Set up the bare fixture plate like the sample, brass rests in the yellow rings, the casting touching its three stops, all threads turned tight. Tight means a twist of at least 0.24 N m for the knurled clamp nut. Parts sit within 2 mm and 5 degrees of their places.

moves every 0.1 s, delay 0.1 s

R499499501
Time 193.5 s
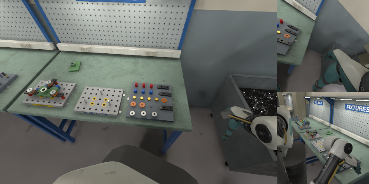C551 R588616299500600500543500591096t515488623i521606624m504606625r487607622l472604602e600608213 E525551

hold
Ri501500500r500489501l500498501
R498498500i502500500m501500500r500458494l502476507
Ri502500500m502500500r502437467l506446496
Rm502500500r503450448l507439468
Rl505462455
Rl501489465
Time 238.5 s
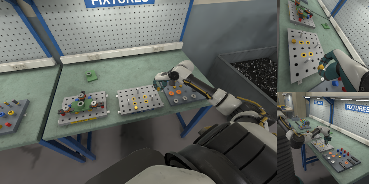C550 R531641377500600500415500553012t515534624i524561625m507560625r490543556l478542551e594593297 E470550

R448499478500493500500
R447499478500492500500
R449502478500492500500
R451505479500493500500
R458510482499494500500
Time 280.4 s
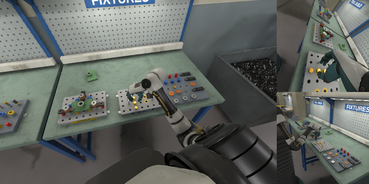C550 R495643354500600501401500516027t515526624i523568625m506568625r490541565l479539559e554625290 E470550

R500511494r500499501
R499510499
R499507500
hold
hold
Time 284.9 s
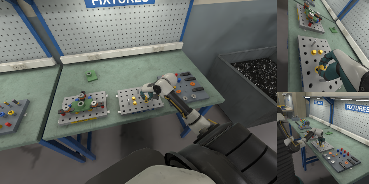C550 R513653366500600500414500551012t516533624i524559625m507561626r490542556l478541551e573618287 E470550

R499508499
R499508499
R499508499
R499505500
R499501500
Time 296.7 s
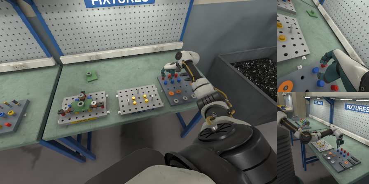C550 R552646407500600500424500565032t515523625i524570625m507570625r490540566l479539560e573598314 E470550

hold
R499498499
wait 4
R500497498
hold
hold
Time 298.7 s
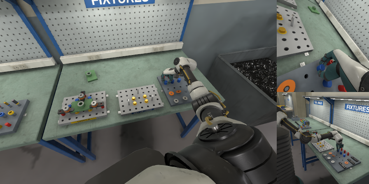C550 R553657407500600500424500565019t515530625i524563626m507564625r490540566l479539560e568601314 E470550

Rt501512496i499496498m500497498r500500498l500501498
Rt502518495i499494497m499495497r500500497l501500497
R500498498i499493497m499493497l501500497
R500494498t501515496i498492498r500500497l501500497
R499488498r500500497
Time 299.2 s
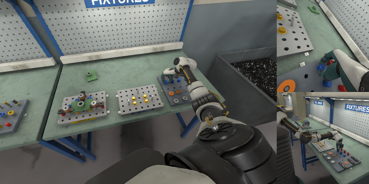C550 R553657407500600500424500565016t515532624i524562625m506564625r490540563l479539557e568601314 E470550

R498478498l500500498
R496469496r500500497l500500498
R487463492
R475462485r500501497l500501498
R463469478
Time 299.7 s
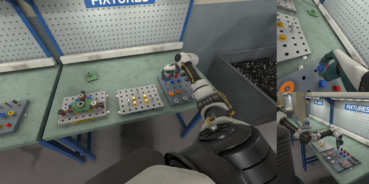C550 R550646406500600500424500565016t515532624i524562626m506564625r490540559l479539554e573599312 E470550

R455478473
R451490471r499501499l500501499
R450496472
R449498472
R449499472i499492497r500501499l500501499
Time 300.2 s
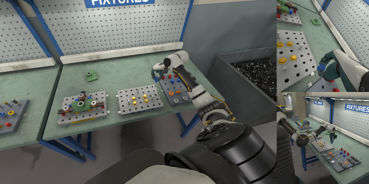C550 R529637394500600500424500565016t515532624i524562626m506564625r490542557l478541552e573605306 E470550

R450498472
R449498472
R450499472
R451500472
R451504472
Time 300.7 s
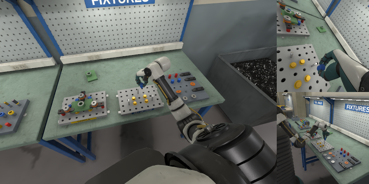C550 R503637381500600500424500565016t515532624i524562625m506564625r490542556l478542551e552620300 E470550

R455509474
R463515479
R475520485
R487520491
R495516496
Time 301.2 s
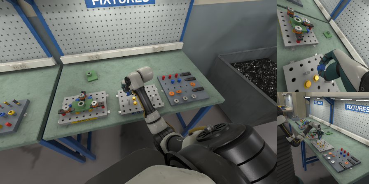C550 R483643370500600500424500565016t515532624i524562625m506564625r490542556l478542551e527627288 E470550

R499511499
R499508499
R499506499
hold
hold
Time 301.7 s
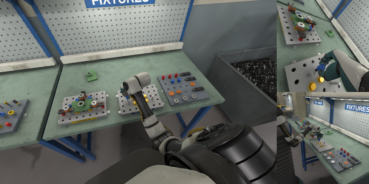C550 R482650369500600500424500565016t515532624i524562625m506564625r490542556l478542551e526629285 E470550

hold
R501502498t500514496r500501500
R501506498
R501509498
R500508499
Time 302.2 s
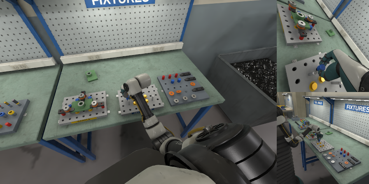C550 R482652369500600500424500565016t514532624i524562625m506564625r490543556l478542551e527629285 E470550

R500508499
R500507500
R500504499
hold
hold
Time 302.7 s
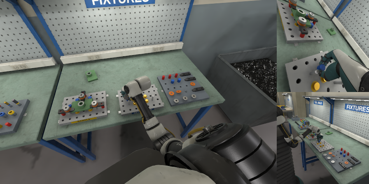C550 R482656369500600500424500565016t514532624i524562625m506564625r490543556l478542551e528629284 E470550

hold
hold
R500499499500503500500t501511497i499495499m500494498
R499499499500505500500t500504499i500498499m500498499
R499498499500504500500t500499500i500501500m500501500
R499496499t500497500i500503500m500503500
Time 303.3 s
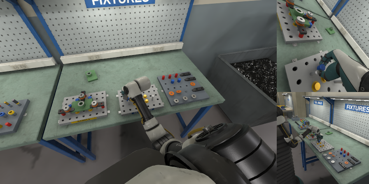C550 R482656369500600500427500568017t514531624i524562625m506564625r490543556l478542551e527629283 E470550

R500489500t500495500i500505500m500505500
R501480500t501492500i500507500m500507500r500498503l500498504
R508468504t501495500i500505500m500503500r500499503l500499503
R517462508m501500500r500498506l501498506
R531465516r500500504l501500503
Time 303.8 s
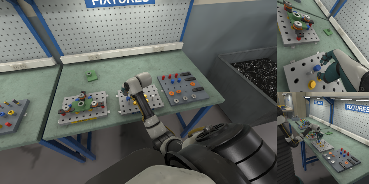C550 R485647370500600500427500568032t515524624i524570625m506571625r490542559l478540554e528629285 E470550

R542477520500499500500r500500504l500500503
R549487524r500500502l500500502
R551493524500499500500r500500502
R551497525500499500500
R549498524r500499501l501500501
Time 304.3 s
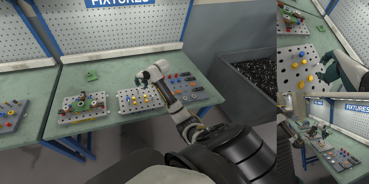C550 R507638381500600500426500567031t515524624i524570625m507570625r490541564l478539558e554620298 E470550

R550498525500499500500r500499501
R551498525r500499501
R551498525
R550499525501499500500r500500501
R551498526
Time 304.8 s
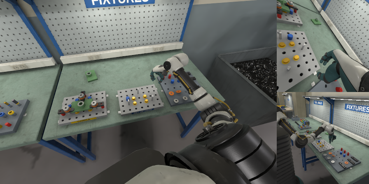C550 R533639394500600500425500566031t515524624i524570625m507570625r490540565l479539559e576605304 E470550

R551498525
R548500524
R547502523500499499500
R539506519
R529509514
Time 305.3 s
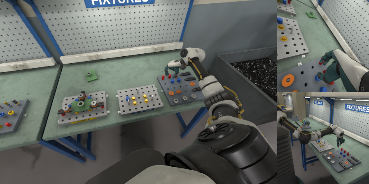C550 R559640407500600500424500565031t515524624i524570625m507570625r490540566l479540559e579594312 E470550

R516511507
R507510502
R502509499
R500507498
R499504497
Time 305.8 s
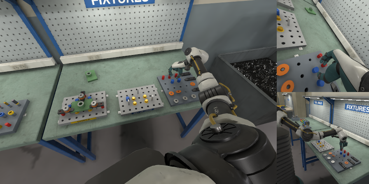C550 R566646410500600500424500565031t515524624i524570625m507570625r490540566l479540559e573592318 E470550

hold
hold
hold
R499505499
R499512499
R499517498
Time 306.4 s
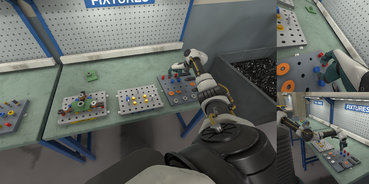C550 R566649410500600500424500565031t515524624i524570625m507570625r490540566l479540559e572593318 E470550

R500517498t500505500i499496500m500496500
R499515498
R499510498t500505500i500496500m500495500
Rt500504500i500496500m500495500
Rt500504500i500496500m500495500
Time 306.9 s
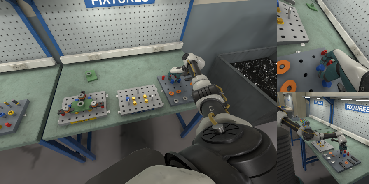C550 R566657410500600500424500565022t515529624i524566625m507565625r490540566l479540559e568593320 E470550

Rt500499500i500496500m500501500
Ri500495500m500501500
Rt500505499i500499500m500497499
Rt501511497i499497498m499494498r500500498l500500499
Rr500500497l500500497
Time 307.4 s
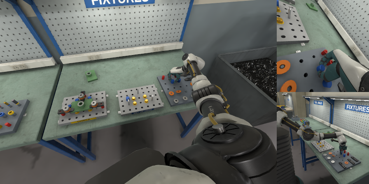C550 R566657410500600500424500565019t515529625i524562626m507563625r490540566l479540559e568594320 E470550

Rt501511497i499496498m500494498
Ri499495499r500500497l501500497
Rt500511497r500500497
Rm500493498l501501498
Rr500500497l500500498
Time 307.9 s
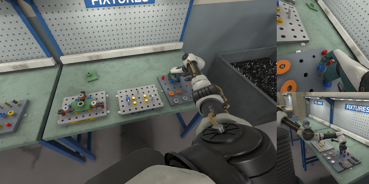C550 R566657410500600500424500565017t515531624i523562625m507563625r490540561l479540555e568594320 E470550

Rt501512497m499493497l500500498
Rr500501497l500500498
Rl500501498
R499494497t501513496i499494498m500493497
R499487497t500513496r499501498l500501499
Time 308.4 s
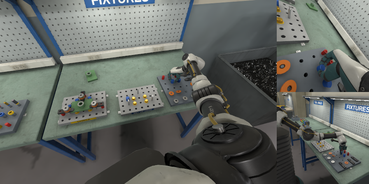C550 R566657410500600500424500565016t515531624i523562625m506563625r490541558l479541552e568594320 E470550

R499476497l500501499
R496465496500501501500t500514496m500492497r499501499
R488459493500502500500r500502499
R476459488500502500500
R463465483500503500500t501515495
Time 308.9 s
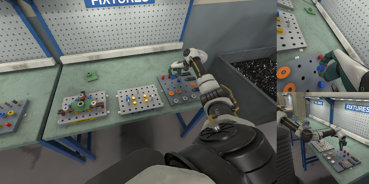C550 R562643409501600500425500566016t515531624i523562625m506563625r490543556l478542551e575593316 E470550

R453475480500503501500
R447486478500503501500
R445494478500503501500
R445498478500503500500
R445498478500503500500
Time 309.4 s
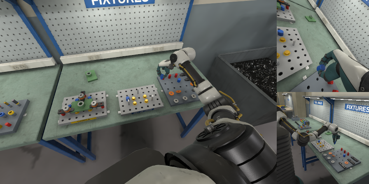C550 R538634399500600500429500570016t515531624i523562625m506563625r490543556l478542551e579599308 E470550

R444498477
R445498477500502500500
R444499477500503500500
R445500478500503500500
R447505479500503500500
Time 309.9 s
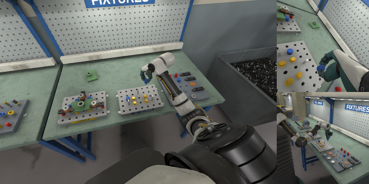C550 R510634388500600500432500574016t515531624i523562625m506563625r490543556l478542551e558615304 E470550

R451512480500503500500
R460519483
R473525488500502500500
R486524493t500514496m500491496
R495519496500501500500
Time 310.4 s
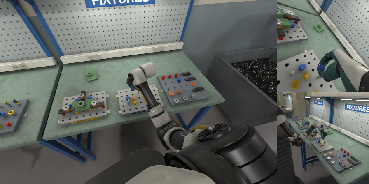C550 R490643381500600500436500577016t515531624i523562625m506563625r490543556l478542551e533625295 E470550

R499512498
R500509499
R499506499
hold
hold
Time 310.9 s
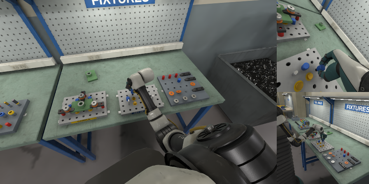C550 R489650381500600500436500577016t514531624i523561625m506563625r490543556l478542551e531626292 E470550

hold
hold
R500499499
R500499500
R500499500
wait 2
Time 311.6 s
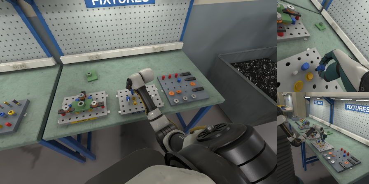C550 R490650381500600500436500577016t514531624i523561625m506563625r490543556l478542551e531626292 E470550

R499502499
R499506500
R500509499
R500508499
R500508498
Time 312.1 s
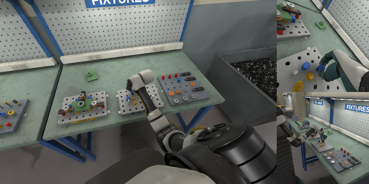C550 R490653381500600500436500577016t514531624i523561625m506563625r490543556l478542551e531626292 E470550

R499507498
R499504499
hold
hold
R500499499500503500500t500508498i500498499m500495498
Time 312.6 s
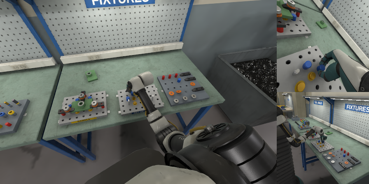C550 R490656381500600500436500577016t514531624i523561625m506563625r490543556l478542551e531627291 E470550

R500499499500506500500t500499500i500499500m500499500
R499498499t500498500i500502500m500502500
R499496499t500496500i500504500m500504500
R500489499t500495500i500507500m500506500r500499502l500499501
R501480500500501500500m500505500r500496504l501497503
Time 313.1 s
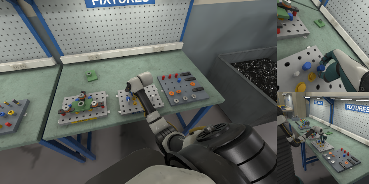C550 R490655381500600500440500580023t514527624i524564625m507566625r490543556l478542551e530627290 E470550

R509468503500503500500t501497500r500499505l501498505
R519461506500505500500t501499500r500499503
R534465511500507500500r500501504l500500502
R545477516500508500500i500501500r500500503l500500502
R553488519500508500500r500501503
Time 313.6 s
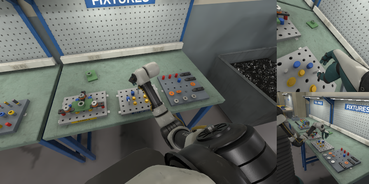C550 R500640385500600500447500585031t515524624i524569625m507570625r490541562l479539556e537624296 E470550

R554494519500507500500r500500502l500500502
R554497518500507500500r500500502
R554498518500508500500l500500502
R554498519500508500500r500499501
R554498519500508499500l501500501
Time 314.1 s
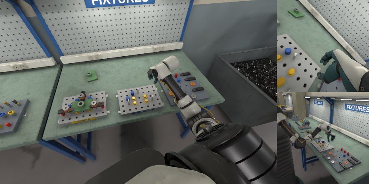C550 R528639395500600500459500591031t515524624i524570625m507570625r490541565l478539559e564614301 E470550

R553498519501507499500r500499501
R555498519501508500500
R555498520500508500500
R555499520500508500500
R553500519501507500500
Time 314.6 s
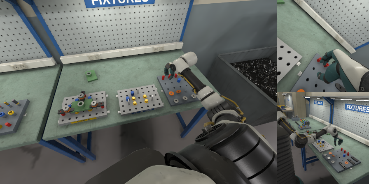C550 R556639405500600499472500596031t515524624i524570625m507570625r490540566l479539559e582601304 E470550

R550502517501507499500
R543505515500506499500
R533508512500505499500
R518510506500503500500
R508511502501502500500
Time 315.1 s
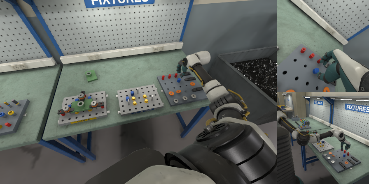C550 R578642413500600499482501598031t515524624i524570625m507570625r490540566l479539559e583595308 E470550

R501510499
R500508498
R499504498
R499500499
hold
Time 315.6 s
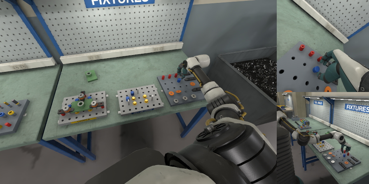C550 R579647413500600500483500599031t515524624i524570625m507570625r490540566l479539559e581596309 E470550

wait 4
R499498498
hold
hold
hold
R499505499
R499512499
R499517499
R500517499t500505500i500497500m500495500
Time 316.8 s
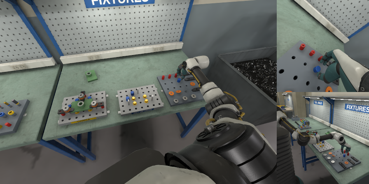C550 R579649413500600500483500599031t515524624i524570625m507570625r490540566l479539559e580597309 E470550

R499515499
R499511499t500505500i500497500m500495500
R499504499t500504500i500497500m500495500
Rt500504500i500497500m500495500
Rt500499500i500497500m499500500
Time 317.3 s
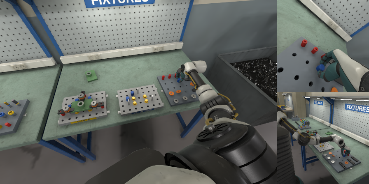C550 R579657413500600500483500599021t515529624i524566625m507564625r490540566l479539559e576600310 E470550

Ri500496501m500501500
hold
Rt500501500i499500500m500499500
Rt500507499i499498499m500496499r500500499
R500494498t501509498m500496498r500500497l500500497
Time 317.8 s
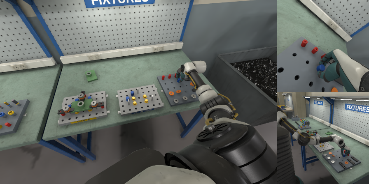C550 R579657413500600500483500599021t515528624i524563626m506564626r490540566l479539559e576600310 E470550

R500488498t501509498i500496499m500495498
R497478497500499500500t501510497i500495498r500500497
R491470495500496500500m500494498r500500497l501501498
R480468491500493499500t500511497i499495498m500493498r500500497l501501498
R465473485500491500500r500500497l501501498
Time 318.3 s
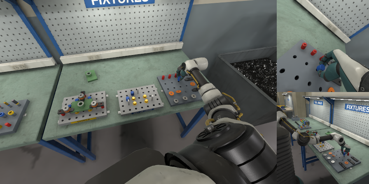C550 R578650413500600500481500598017t515531624i524562625m506563625r490540562l479540556e580598308 E470550

R453481479500491500500r500500497l500500498
R449489477500490500500t501513497i499494499m499493497l500500498
R446495477499490500500t501514496m499492497r500501497l500500498
R447497478499490501500t501515495i499493498l500501498
R447498478500490501500
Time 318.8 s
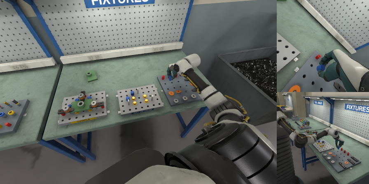C550 R555642404501600500465500594017t515531624i524562625m506563626r491540558l479540553e583600303 E470550

R447499478500489500500m500491496r499501499
R448499478500489500500l500501499
R447498478500490500500
R448500478500490500500r500502499
R450502479500490500500
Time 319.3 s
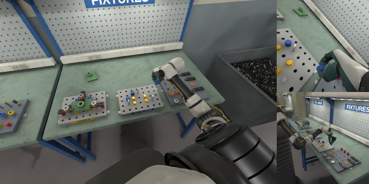C550 R529642393500600500448500586016t515531624i524561625m506563625r490542556l478542551e571612300 E470550

R457505482499491501500
R467508486499493501500
R480510490500496500500
R490511495500498500500
R497510498500499500500
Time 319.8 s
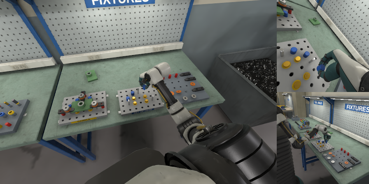C550 R510645385500600500437500578016t515531624i524561625m506563625r490543556l478542551e554621297 E470550

R499509499
R499506499
hold
hold
hold
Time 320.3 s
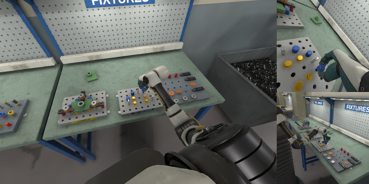C550 R509650385500600500436500577016t515531624i524561625m506563625r490543556l478542551e553622296 E470550

R500502499
R501506499
R501509499
R500508499
R499508499
R499507498
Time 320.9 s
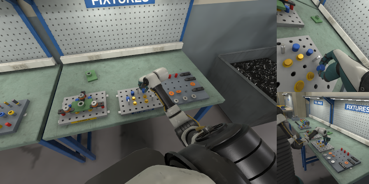C550 R509654385500600500436500577016t515531624i524561625m506563625r490543556l478542551e552623295 E470550

R499504498
hold
hold
R500499499500503500500t501511497i499495499m500494498
R500499499500505500500t500504499i500498499m500498499
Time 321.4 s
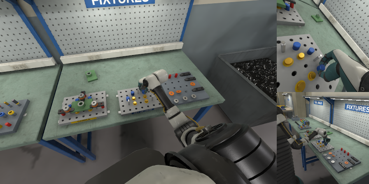C550 R509656385500600500436500577016t515531624i524561625m506563625r490543556l478542551e552623294 E470550

R499498499500504500500t500499500i500501500m500501500
R499496499
R500489499t500497500i500503500m500502500
R501480500t500497500i500503500m500503500
R505469505i500503500
